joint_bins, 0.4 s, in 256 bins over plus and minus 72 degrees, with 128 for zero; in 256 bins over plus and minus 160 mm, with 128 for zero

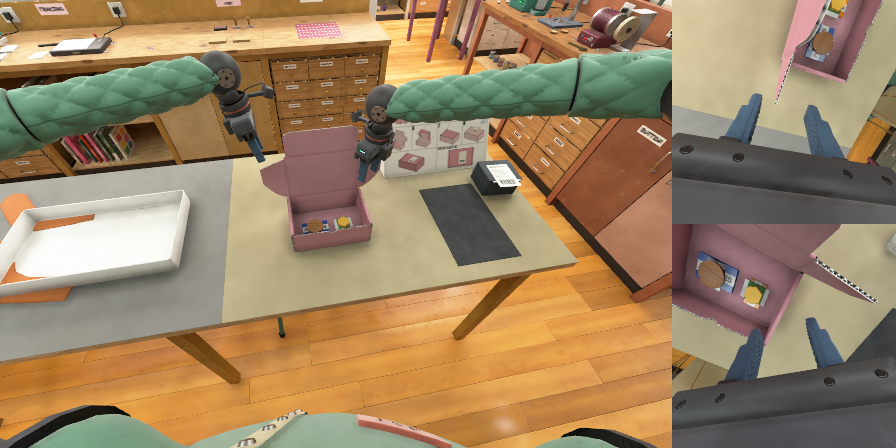R joints 95 33 -110 101 90 -66 15, 783 -63 208, 5 9 -99, 79 -61 -1, 50. L joints 82 52 -87 104 91 -78 -21, 782 239 271, 1 -21 -98, -95 -30 5, 50. Torso joints 816. Base. Head 2 50. Camera 143 5 749, 63 2 -77, 4 -100 0

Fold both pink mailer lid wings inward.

126 132 137 115 144 123 51 116 128 128 128 128 128 128 128 116 131 128 128 128 128 128
